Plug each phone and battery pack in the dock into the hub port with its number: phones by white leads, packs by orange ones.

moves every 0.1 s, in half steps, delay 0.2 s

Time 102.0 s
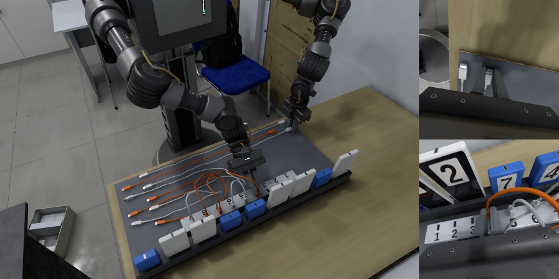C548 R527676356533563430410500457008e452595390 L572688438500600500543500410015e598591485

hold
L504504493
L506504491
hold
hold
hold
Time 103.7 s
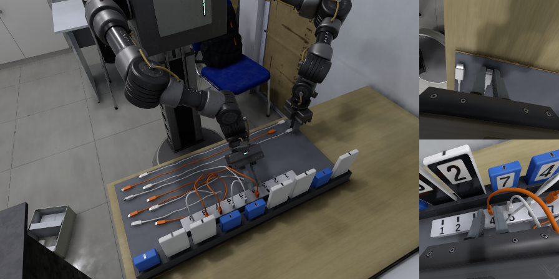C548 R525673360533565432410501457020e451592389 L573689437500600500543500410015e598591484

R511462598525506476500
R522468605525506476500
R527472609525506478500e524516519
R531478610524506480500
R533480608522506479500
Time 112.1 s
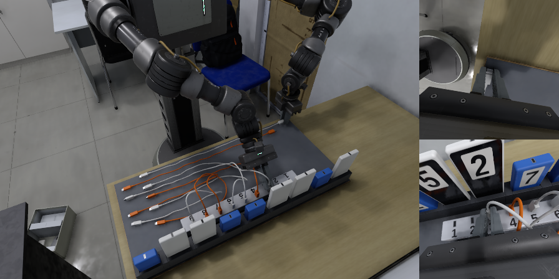C548 R537677360533563430410500457008e465592398 L567689450500600500543500410015e602593491

hold
hold
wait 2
L504504493
L506504491
hold
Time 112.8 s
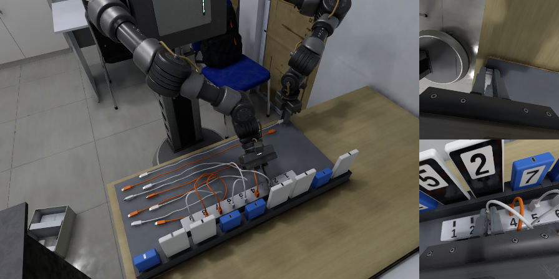C548 R537677360533563430410500457008e465593399 L566688450500600500543500410015e602593491

hold
hold
R501534498
R501538498
hold
hold
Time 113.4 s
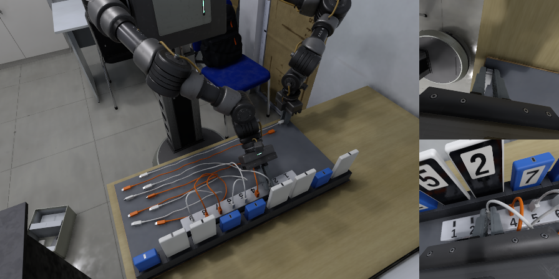C548 R537677360533562429410500457008e465593399 L567689450500600500543500410015e602593491

hold
R500520500
R500504500507498504512
R499502502
R499500502504500501500
hold
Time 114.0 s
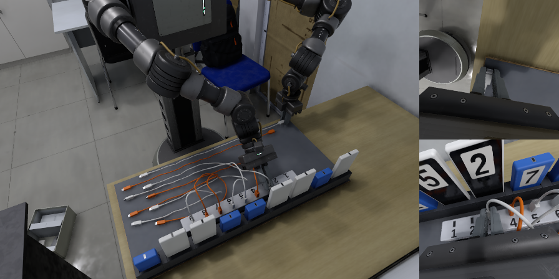C548 R537677360533563430410500457009e464592398 L567689450500600500543501410015e602593491

R499494504
R491484516
R485472533502500499500
R481460555508502494500
R483456570516504486500
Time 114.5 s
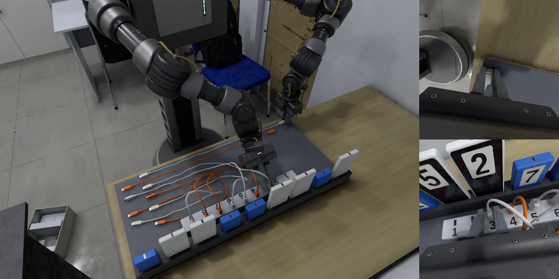C548 R536676362533564431410500457020e464591398 L567689449500600500543500410015e602593491

R491458587522506481500
R497462596525506478500
R505468605525506476500
R510472608525506476500
R514476611525506478500
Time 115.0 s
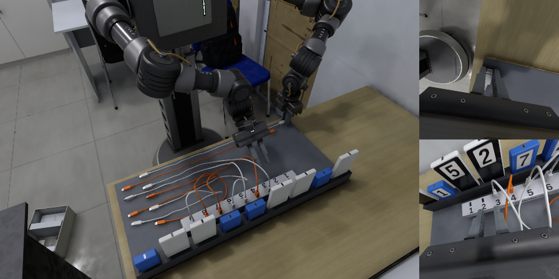C548 R534666380539568439410516461020e459588393 L567689449500600500543500410015e602593491

R518478612524506480500
R518482610522506479500e537510533
R521484609522506479500e542506538
R524486610523508477500
R527490609525508478500 L498498499
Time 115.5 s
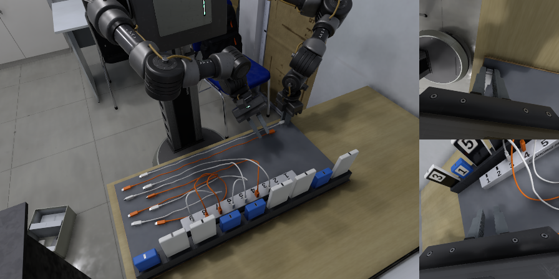C548 R537660407550571451413541471020e463592397 L567689449500600500543500410015e602593491

R528496605527506476500 L496476499501500504500
R529500595527506476500 L495452497501500511500
R528506580528506474500 L493442494503496519500
R529512562526506474500 L489448493503494528500
R526516536525506478500 L488456491503494534500
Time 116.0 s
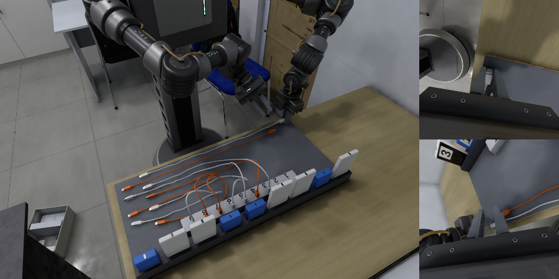C548 R544658433562569462423562487020e471598406 L567685449497600501543502410015e603590492

R521516516520504480500 L485460488503494536500
R512510503512502487500 L483464487503494536500
L481470487503494536500e506492510
L481474487503494536500e503498511
L481478487503492536500
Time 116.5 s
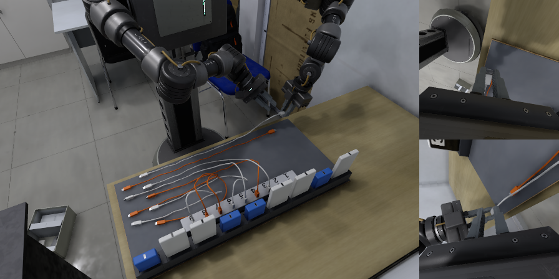C548 R550661442572563471435576503020e467602405 L564673447470595503545516412015e606586498

L480484489503492536500
L480488489503494536500
R503504497 L482492489502496530500
R507508496 L486496492503496519500
R514514493 L491498495501498511500
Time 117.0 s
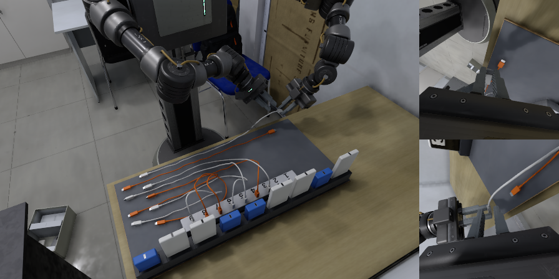C548 R550661441572563471435576503020e467601404 L559668444443582503542533415015e606588499

R519516493
R519516493
R514510495
R507506498
hold
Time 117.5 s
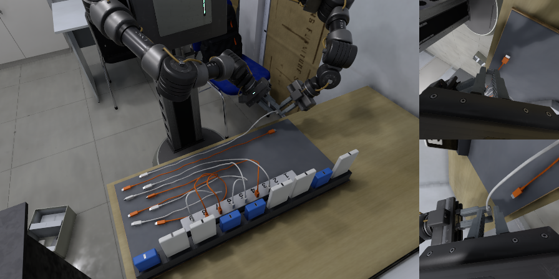C548 R553664440572563471435576503020e468600405 L557668443435576503540538416015e605590498

hold
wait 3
L497498503
L497498505
hold
hold
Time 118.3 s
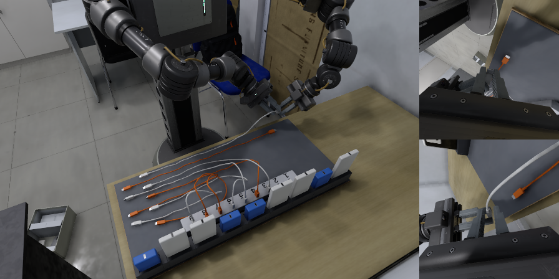C548 R554665439572563471435576503020e469599405 L557668443435576503540538416015e605590499

L498500499
hold
R500500500500500500480
hold
hold
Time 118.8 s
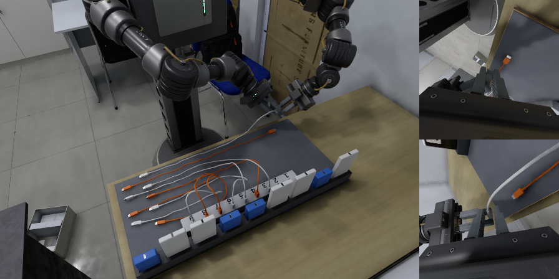C548 R554665439572563471435576503020e469599405 L556668443435576503540538416015e606590499

hold
L500500500500500500510
hold
hold
hold
L500498500
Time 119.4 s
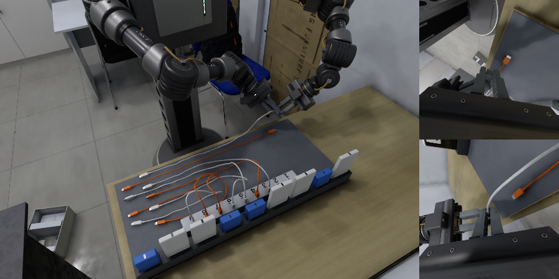C548 R554665439572563471435576503008e469599405 L556668443435576503540538416015e606590499

L513484499
R501498496499500502500 L525470498501500498500
R509496473494498507500e506482500 L527468499499502489500
R521492444486496515500 L519476497499504481500
R525488416478496521500 L511486497498504477500
